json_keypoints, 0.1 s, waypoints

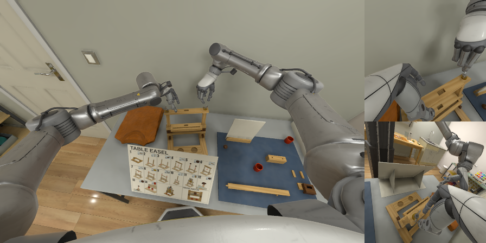R 675 -201 307, -10 -11 -99, -39 92 -6, 8, tips 16 33 134, 16 68 136, 7 47 80, -11 43 71. L 670 -36 286, -28 -43 -86, -96 22 20, 40, tips 12 -12 134, 16 -89 135, 6 -47 80, -11 -43 71. Base. Camera 133 -9 824, 61 -7 -79, -11 -99 0
{"right": {"points": [686.0, -187.5, 425.2, 680.0, -213.5, 307.4, 669.0, -187.7, 305.6], "thumb": [15.7, 33.2, 134.3], "index": [16.4, 67.6, 135.6], "middle": [6.6, 47.3, 80.0], "ring": [-10.7, 43.3, 71.1]}, "left": {"points": [703.8, 16.1, 389.2, 641.6, -29.4, 292.4, 699.0, -42.3, 280.2], "thumb": [12.2, -11.8, 133.8], "index": [16.4, -89.3, 135.1], "middle": [6.5, -46.9, 80.1], "ring": [-10.6, -43.5, 71.2]}, "base": [0.0, 0.0, 0.000]}

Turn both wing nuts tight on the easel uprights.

{"right": {"points": [671.9, -194.2, 423.8, 685.1, -207.7, 304.5, 660.3, -193.0, 303.5], "thumb": [15.4, 33.0, 134.2], "index": [16.1, 68.5, 135.7], "middle": [7.4, 47.2, 79.4], "ring": [-10.7, 43.3, 70.8]}, "left": {"points": [698.7, 20.6, 368.0, 638.8, -39.7, 278.2, 696.9, -44.2, 262.7], "thumb": [12.1, -11.9, 133.8], "index": [16.4, -90.1, 135.2], "middle": [7.0, -47.3, 79.8], "ring": [-10.6, -43.0, 70.6]}, "base": [0.0, 0.0, 0.001]}
